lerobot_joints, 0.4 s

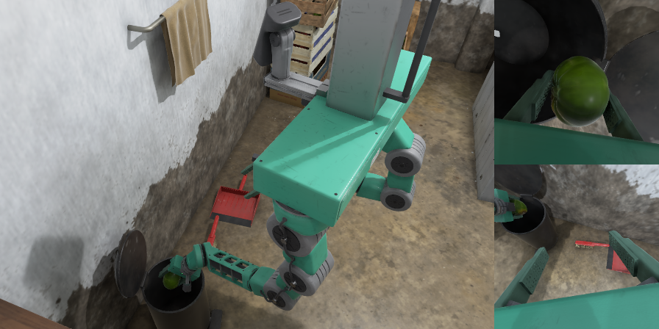R joints -7 -45 25 119 37 -66 156, 392 -118 629, 62 36 -69, 64 -75 19, 104. L joints -4 -12 17 65 -19 -47 -26, 490 279 384, 55 29 -78, 69 37 62, 72. Torso joints 73. Base. Camera -205 741 1758, 41 -59 -70, -83 -56 -1
{"right_j1.pos": -7.4, "right_j2.pos": -45.0, "right_j3.pos": 25.2, "right_j4.pos": 118.6, "right_j5.pos": 37.4, "right_j6.pos": -66.3, "right_j7.pos": 155.9, "right_grip.pos": 100, "left_j1.pos": -4.4, "left_j2.pos": -11.7, "left_j3.pos": 16.6, "left_j4.pos": 64.8, "left_j5.pos": -19.1, "left_j6.pos": -46.8, "left_j7.pos": -26.4, "left_grip.pos": 69, "t1.pos": 73.3, "forward.pos": 0.0, "left.pos": 0.0, "turn_left.pos": 0.0}

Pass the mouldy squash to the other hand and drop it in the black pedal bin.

{"right_j1.pos": -7.3, "right_j2.pos": -45.0, "right_j3.pos": 25.2, "right_j4.pos": 118.5, "right_j5.pos": 37.6, "right_j6.pos": -66.3, "right_j7.pos": 155.8, "right_grip.pos": 100, "left_j1.pos": -3.5, "left_j2.pos": 2.6, "left_j3.pos": 7.0, "left_j4.pos": 47.8, "left_j5.pos": -31.5, "left_j6.pos": -34.7, "left_j7.pos": -19.0, "left_grip.pos": 60, "t1.pos": 73.4, "forward.pos": 0.0, "left.pos": 0.0, "turn_left.pos": 0.0}
